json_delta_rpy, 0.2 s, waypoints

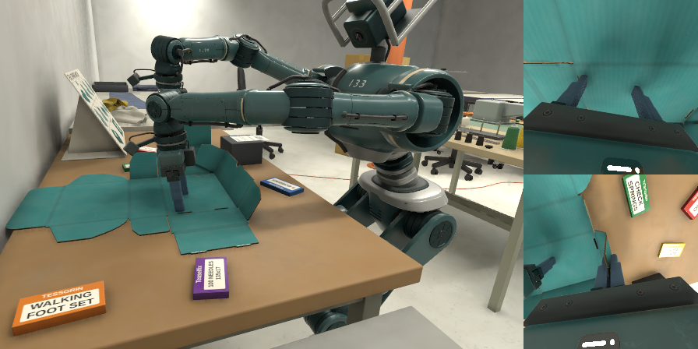R 568 -119 133, 0 -16 -99, 4 -99 16, 2. L 560 79 17, -13 0 -99, -19 -98 3, 80. Base. Camera 619 818 319, -31 -90 -31, -95 31 4

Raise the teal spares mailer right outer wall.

{"right": {"position": {"x": 2.6, "y": -12.1, "z": 4.1}, "rotation": {"roll": 1.8, "pitch": 0.1, "yaw": 0.5}, "grip": 0.19}, "left": {"position": {"x": -0.3, "y": 1.1, "z": -19.3}, "rotation": {"roll": 0.7, "pitch": 0.5, "yaw": -0.5}}, "base": {"forward": 0.1, "left": 0.0, "turn_left": 0.0}}
